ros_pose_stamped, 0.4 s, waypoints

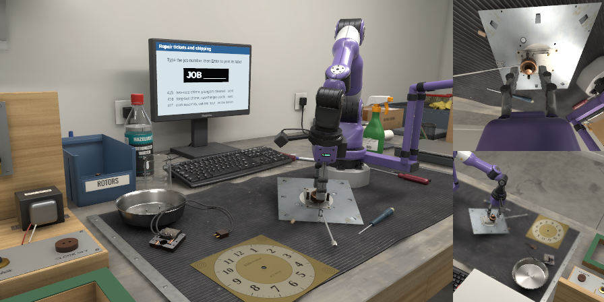R 261 122 60, -17 -18 -97, -67 -70 25, 36. Camera 901 606 315, -60 -77 -22, -79 61 1
pose: {position: {x: 0.2610, y: 0.1215, z: 0.0603}, orientation: {x: 0.921, y: -0.369, z: -0.049, w: 0.115}}
gripper: {position: 0.0364}

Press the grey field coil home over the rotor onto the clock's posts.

pose: {position: {x: 0.2685, y: 0.1244, z: 0.0842}, orientation: {x: 0.925, y: -0.361, z: -0.045, w: 0.111}}
gripper: {position: 0.0504}
